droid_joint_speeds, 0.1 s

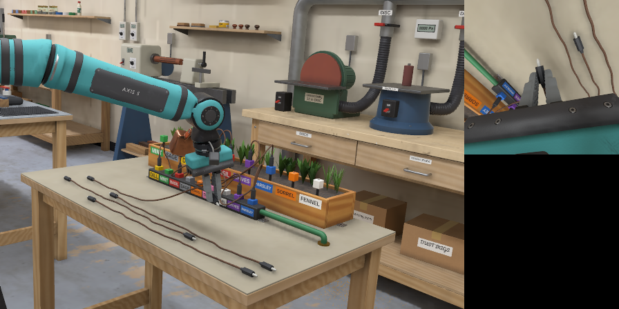R joints 29 3 103 4 62 -91, 647 -304 105, 21 -4 -98, -85 48 -20, 13. Camera -398 -1068 505, 81 55 -22, 57 -82 6

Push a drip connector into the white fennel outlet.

[0.15, -0.09, 0.00, 0.63, -0.08, 0.06, 1.00]
